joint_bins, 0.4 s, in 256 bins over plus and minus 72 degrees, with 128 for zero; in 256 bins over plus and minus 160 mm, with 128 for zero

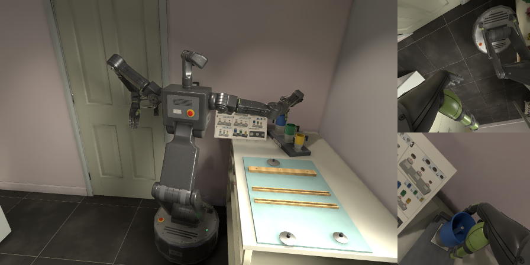R joints 45 77 -26 54 102 -80 -55, 438 -622 165, -1 3 -100, 90 44 1, 92, tips 15 -7 124, 24 100 126, 6 101 125, -10 41 66, -22 40 59. L joints 16 133 -61 138 115 -70 31, 25 379 162, -88 -37 -30, -21 -25 94, 96, tips 15 12 123, 21 -106 124, 4 -106 125, -13 -107 122, -28 -104 102. Torso joints 458. Base. Camera -1320 -438 785, 88 23 -42, 27 -96 2

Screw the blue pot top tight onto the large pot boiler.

123 131 129 134 131 132 130 246 128 128 128 128 128 128 128 128 128 128 128 128 129 127 129 128 128 128 128 128 128 128 255 128 128 128 128 128 128 128 128 128 128 128 128 128 128 128 128 128 128 128
